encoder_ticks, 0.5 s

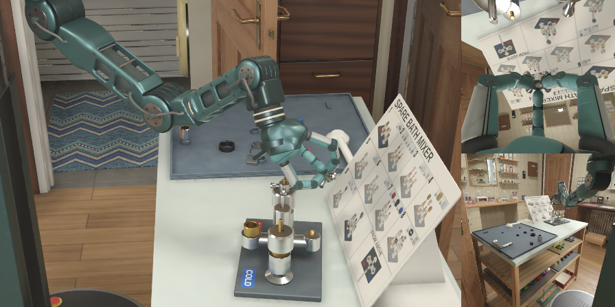R joints 34 57 70 -14 -99 -72, 659 -352 203, 74 -1 -67, 49 69 53, 18, tips 0 -17 136, 15 8 137, -15 9 137. Torso joints 607. Base. Camera 468 -1632 956, 0 88 -48, 100 -1 -1
2437,2698,2845,1893,925,1231,18,0,-17,136,15,8,137,-15,9,137,607,0,0,2048

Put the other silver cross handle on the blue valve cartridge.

2487,2783,2698,1845,994,879,3,0,-12,133,9,2,132,-9,4,132,607,0,0,2048
